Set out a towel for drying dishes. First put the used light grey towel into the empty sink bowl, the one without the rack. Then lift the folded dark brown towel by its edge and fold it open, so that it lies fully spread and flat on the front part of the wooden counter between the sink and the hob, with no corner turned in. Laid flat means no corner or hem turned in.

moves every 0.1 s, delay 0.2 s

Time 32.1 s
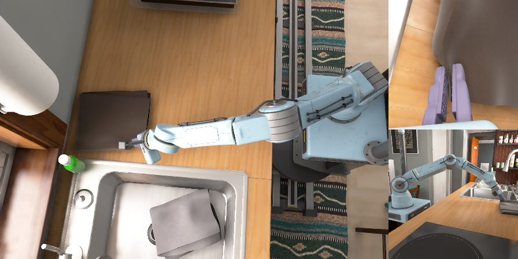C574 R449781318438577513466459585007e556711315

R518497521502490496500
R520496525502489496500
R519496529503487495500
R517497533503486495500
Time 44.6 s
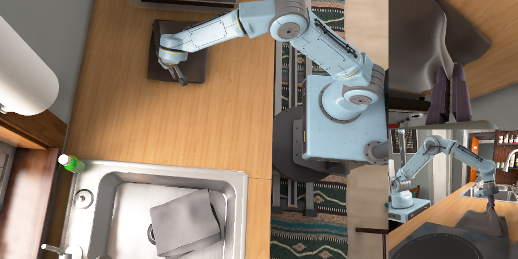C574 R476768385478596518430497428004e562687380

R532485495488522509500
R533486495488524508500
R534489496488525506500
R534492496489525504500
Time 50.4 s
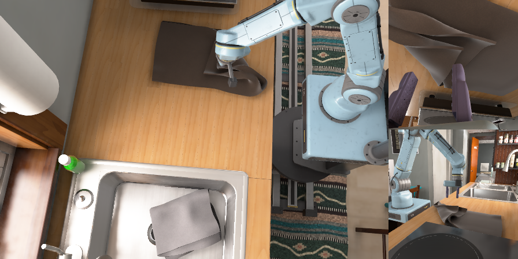C574 R525763383499598518409507458049e591663374

hold
hold
hold
R500500500500497500500
R500501500499492500495
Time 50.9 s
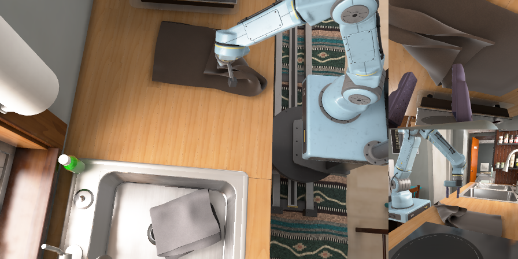C574 R525763383499598518410507457049e591663374

R500503501498485500500
R500505501498479500494
R500506500497473500500e503501516
R499506499496468500496
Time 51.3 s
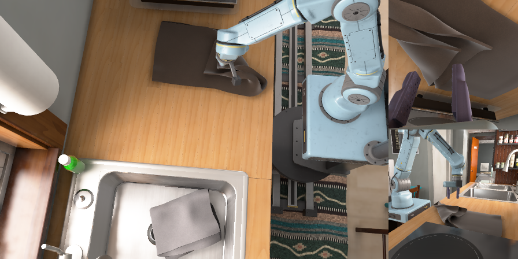C574 R525764384496599516418506443042e591663376

R499507501496467500500
R500508500496468500500
R500509500497473500500
R500511500497480500500
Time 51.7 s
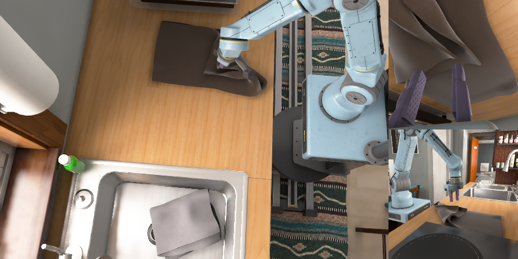C574 R525767384491599507454502411036e592664383

R500515499498489500500
R500518500500496500497
R500518499
R500515500
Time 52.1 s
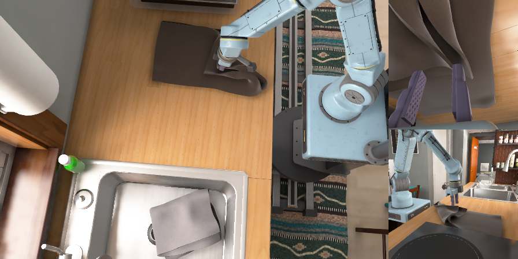C574 R525773383490599501478498403036e591667390

R500510500
R500506500
hold
hold
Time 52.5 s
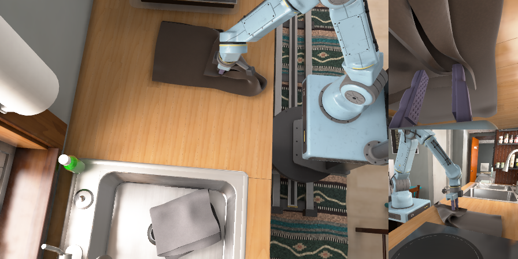C574 R525778383490599501478499402033e587669390

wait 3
R500498500
R500496499
R500492498
R500488497
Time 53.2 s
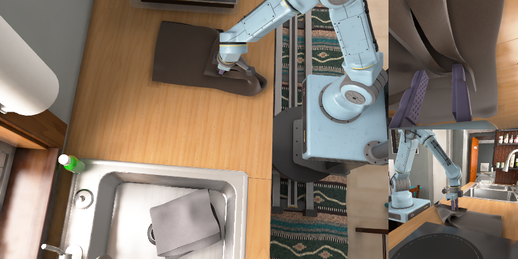C574 R525778383490599501478499402033e587669390

R500486497
R499487497
R499491497
R500494498
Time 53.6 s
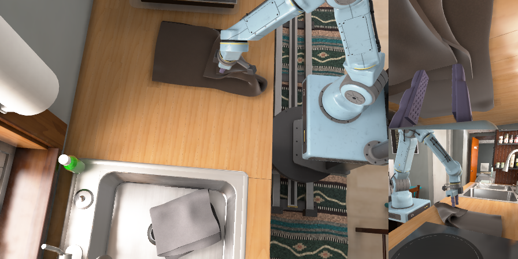C574 R525773382490599501478499403033e590667389

hold
hold
hold
hold
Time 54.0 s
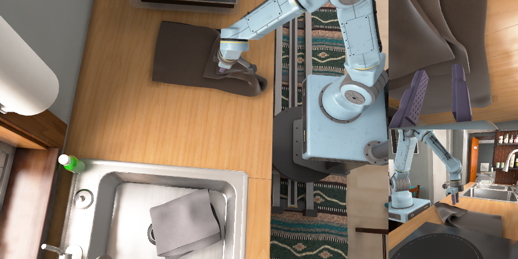C574 R525771381490599501478499402033e591666388

R499500500500504500500
R498500501500508500503
R497501502501514499500
R496501504501521498505e493503495
R494502504501527498500
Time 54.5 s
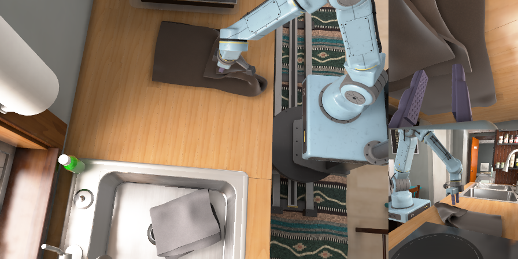C574 R524771382490599502469499405036e591666387

R493502505501531498500
R493501504502533498500
R494501505502533497505
R494502505502533498500
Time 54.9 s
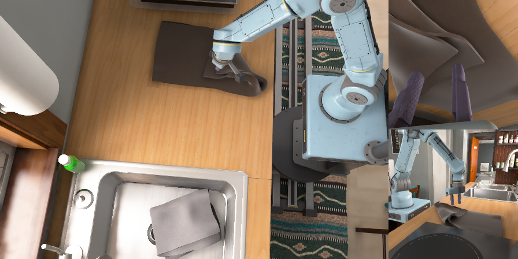C574 R522771384496600507432502427039e587667384

R493503505502532498500
R495506503501525498500
R497510503501517499500
R499515502500508500500
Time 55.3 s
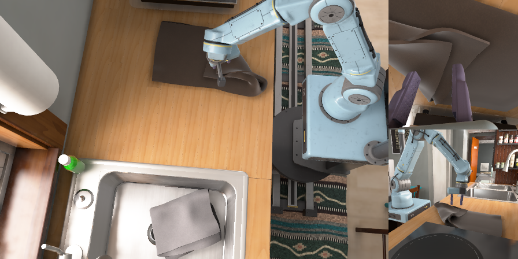C574 R519773386504599510406507467044e581670379

R499517500500502500500
R500516500
R500513499e494506505
R500509500
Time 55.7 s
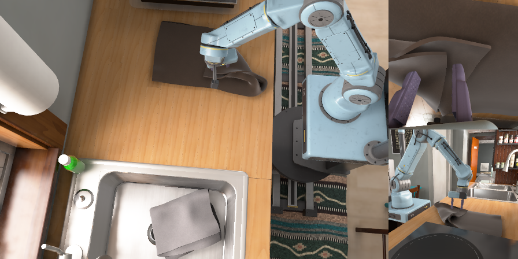C574 R518779386505599510403508478044e576673378

R501506501500500500492
R503503501
R506501501500500500484
R508500502
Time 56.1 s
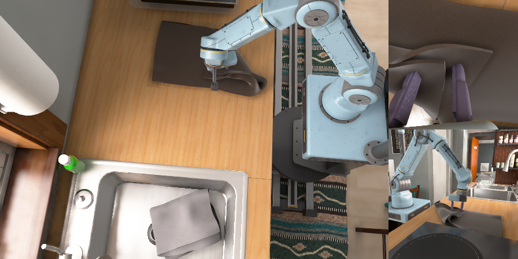C574 R519783386506599511403508478040e574675380

R507500502500500500489
R507500502
R507500502500500500488
R508500502
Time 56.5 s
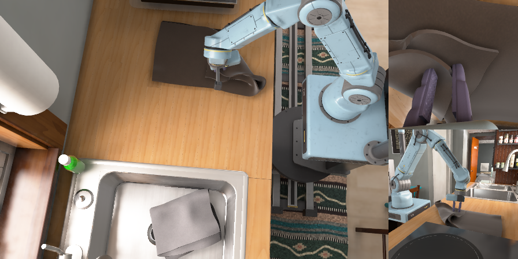C574 R522782387506599510403508478019e576674380

R508500502500500500487
R507500501
R506500501
R504500501
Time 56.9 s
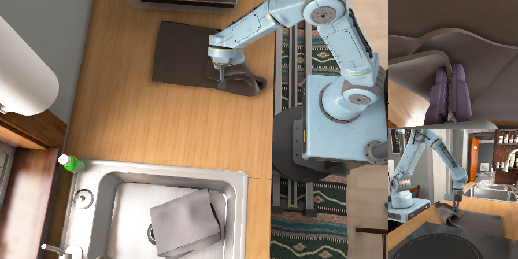C574 R525782388506599511403508478004e578672380

hold
hold
hold
R502497502500499502500
R505493504500498504500
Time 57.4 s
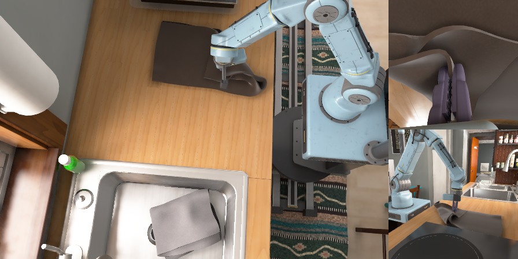C574 R526782388506599511403508478003e579671380

R509486508499498507500
R512480512499496509500
R517476516500493510500
R521476519500490509500
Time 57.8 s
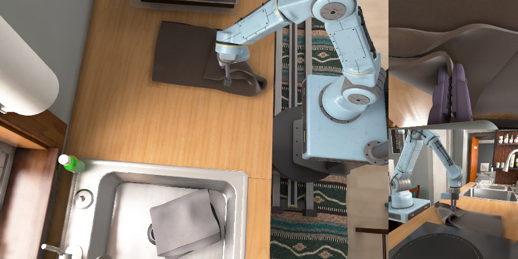C574 R529779390499599510403502476003e584668381

R525480523501485506500
R528484526502482504500
R531490527503481501500
R533497527504480498500
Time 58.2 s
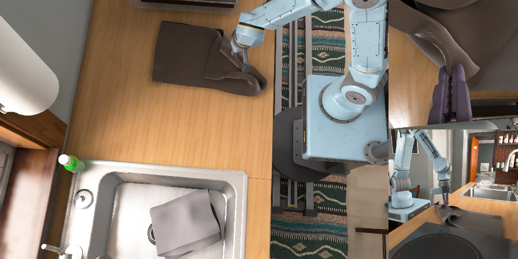C574 R538769398485598509409490461003e601660383

R531504526504481496500
R530509526503484495500
R526515522503488496500
R523519519502492497500
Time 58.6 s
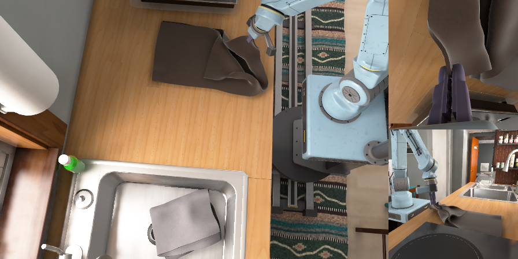C574 R552767410484598509424494436003e612657386

R520521517502495498500
R518521515501496499500
R516520513501496499500
R514517512501497499500
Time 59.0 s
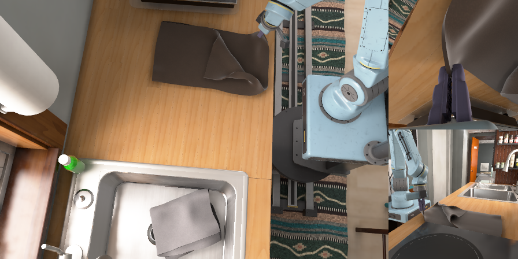C574 R562775419487599510433499425003e613659392

R509512508501498499500
R506507505
R503503502
hold
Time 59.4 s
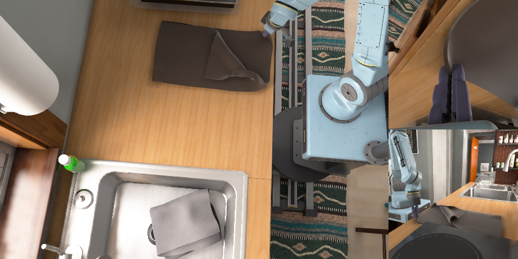C574 R568782424488599510437500422003e611662398

hold
hold
R500501500500500500510
R500500500500500500504
R500500501500500499507
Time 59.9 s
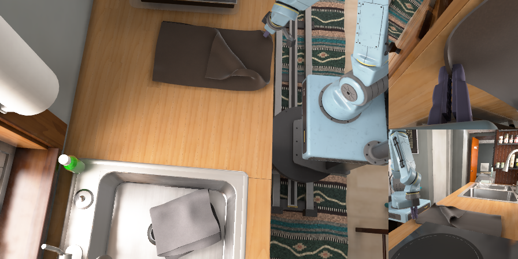C574 R569783424488599511437501422003e611662398

R500499501
R500499500500500500520
R500498500
R500497500500500500530
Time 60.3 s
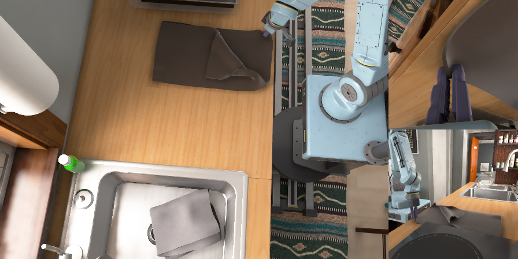C574 R569783424488599511437501422004e611662398

R500495500
R501492500
R501482500
R499474499e520490487
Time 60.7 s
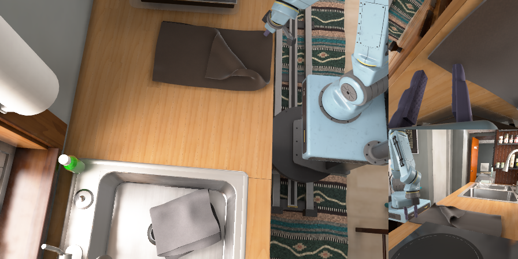C574 R569781424488599511437501423034e612661398

R489476489501502500500e510492484
R476484478501504500504
R465493467501505499500
R460497462501506499506
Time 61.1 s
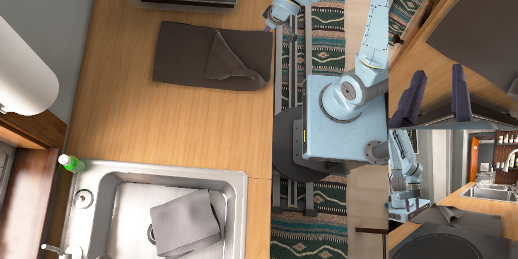C574 R566771421488599512435502424034e617658392

R456499459501507499500
R456500458501507499500
R456500457501507500500
R455499457501507500504
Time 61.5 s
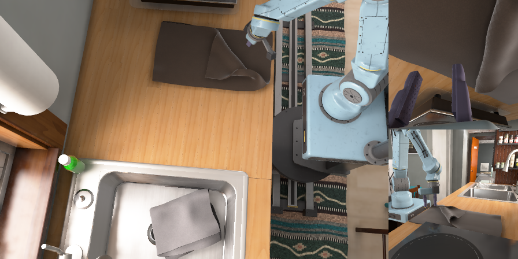C574 R548770404492599515428504431041e607658385

R455499457501507499500
R456500458500507499500
R461500462500506500500e470515489
R467499468501505500503
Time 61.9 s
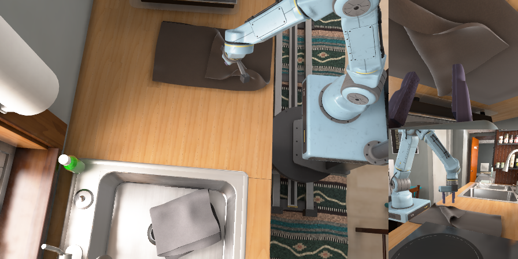C574 R528770386495598517421506439045e592663379

R476499477501504500500
R485500485500502500500
R493500494
hold
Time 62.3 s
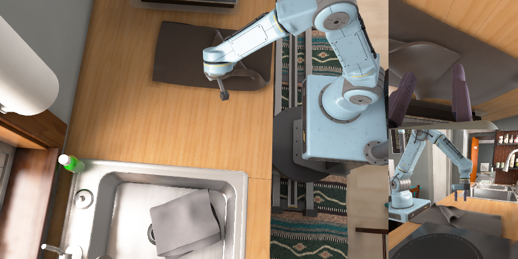C574 R515769373496598519417507445048e581669374

hold
hold
R498502502
R496506504
R492511508
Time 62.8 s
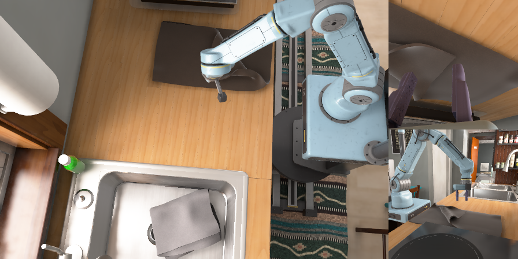C574 R514769372496598518417507445048e580670373

R490515511
R489519512
R489521512
R492519508
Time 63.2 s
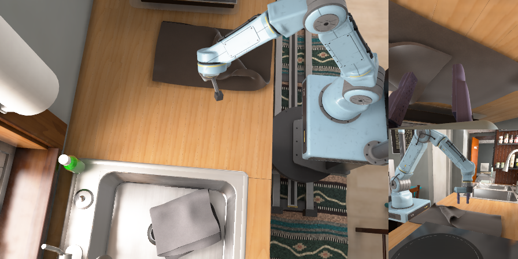C574 R511774375496598518417507445048e576673375

R496517504
R499512500
R500508500500501500490
R503504502
